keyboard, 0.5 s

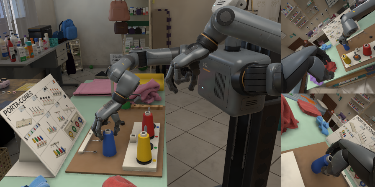R -144 520 877, -2 100 -1, -91 -2 -42, 42, tips 17 17 124, 26 75 125, 6 75 125, -13 40 66. L 124 282 750, 0 100 0, 100 0 8, 34, tips 17 -21 124, 26 -72 124, 6 -73 125, -13 -40 66. Camera 623, -1 37 93, 100 3 0

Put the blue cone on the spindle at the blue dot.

R> f3 x22 thumb 1 16 -3 index -1 -8 -1 middle 0 -8 -2 ring 0 0 -3
